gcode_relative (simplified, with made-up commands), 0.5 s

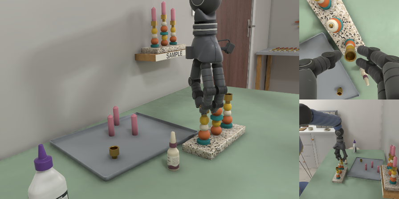R 610 -279 137, 0 0 -100, -64 77 0, 31, tips 0 -27 177, 15 26 178, -15 27 179. Base. Camera 461 391 343, 40 -87 -27, -91 -41 -4

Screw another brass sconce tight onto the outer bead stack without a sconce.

G91 G1 X0.7 Y1.2 Z0.3 A0.6 B0.0 C40.5 S31.1
